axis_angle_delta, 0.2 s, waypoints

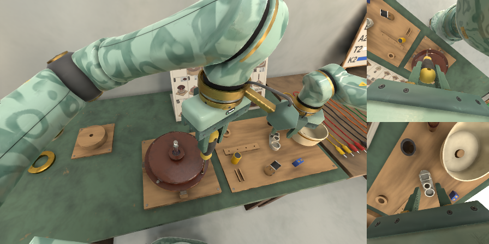R 508 -311 64, 1 0 -100, -30 -95 0, 39. L 336 -32 232, -3 -2 -100, -65 76 1, 31. Base. Head 6 50. Camera 162 7 496, 64 6 -77, 10 -100 0

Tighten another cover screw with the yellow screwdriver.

right position: 0.0 0.0 0.0; rotation: 0.10 0.08 -0.99 0.3
left position: 0.0 0.0 0.5; rotation: 0.08 0.02 1.00 6.5; gripper: 2.2
base: 0.0 0.0 0.0
head: 1.0 0.4
